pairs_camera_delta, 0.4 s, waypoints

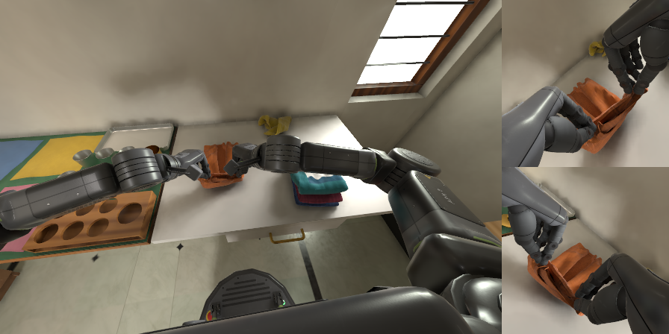R -41 14 529, -23 59 78, -44 -77 45, 0, tips 16 37 125, 21 51 126, 6 52 126, -13 47 122, -27 49 109. L -143 26 530, 20 54 82, -19 84 -51, 0, tips 15 -45 123, 22 -49 125, 6 -52 126, -13 -47 121, -27 -49 110. Base. Head -8 48. Camera 1383, 1 -64 -77

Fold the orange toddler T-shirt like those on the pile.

R: position x=-10 y=-51 z=+17 rotation rx=+0.1 ry=-0.1 rz=+0.0 thumb thumb_x=+5 thumb_y=+44 thumb_z=-27 index index_x=-2 index_y=-25 index_z=-14 middle middle_x=-1 middle_y=-15 middle_z=-8 ring ring_x=+0 ring_y=+0 ring_z=+0 little little_x=+0 little_y=+0 little_z=+0 | L: position x=-10 y=-44 z=+10 rotation rx=+0.0 ry=+0.0 rz=+0.1 thumb thumb_x=+6 thumb_y=-39 thumb_z=-25 index index_x=-4 index_y=+24 index_z=-13 middle middle_x=-1 middle_y=+15 middle_z=-8 ring ring_x=+0 ring_y=+0 ring_z=+0 little little_x=+0 little_y=-1 little_z=+0 | base forward=+1 left=+0 turn_left=+0.0
